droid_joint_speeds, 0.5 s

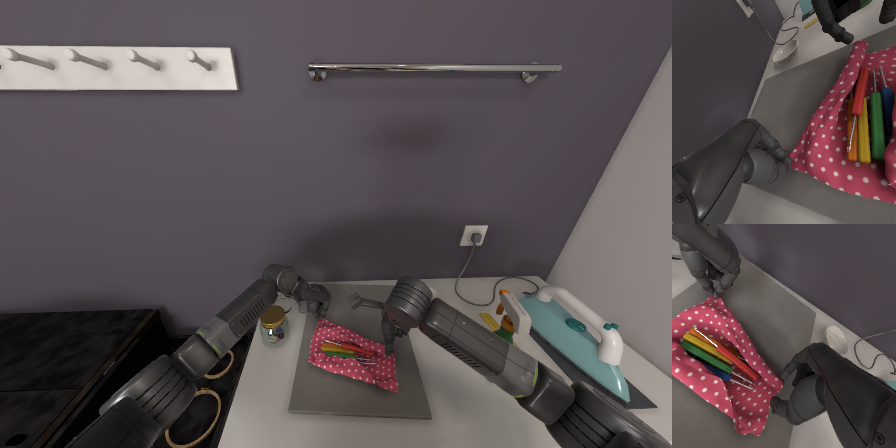R joints 55 29 -57 106 38 -100 64, 474 -112 292, -20 3 -98, 97 -13 -20, 17, tips 15 24 124, 15 70 126, 6 43 74, -10 41 66, -21 39 60. L joints 55 18 -47 65 62 -64 -26, 598 76 239, 0 0 -100, -59 81 0, 0, tips 11 -43 124, 17 -50 125, 6 -45 63, -10 -43 56, -22 -42 51. Torso joints 326. Base. Camera 94 4 820, 89 4 -45, 4 -100 0

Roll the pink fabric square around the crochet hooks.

[0.09, 0.05, 0.02, -0.21, 0.25, 0.41, -0.78, 0.82, 0.000, 0.000, 0.000, 0.000, 0.000, 0.000, 0.000, 0.000, 0.000, 0.000, 0.000, 0.000, 0.000, 0.000, 0.000, 0.00, 0.00, 0.00, 0.00, 0.00, 0.00, 0.00, 1.00, 0.000, 0.000, 0.000, 0.000, 0.000, 0.000, 0.000, 0.000, 0.000, 0.000, 0.000, 0.000, 0.000, 0.000, 0.000, 0.000, 0.000, 0.000, 0.000]
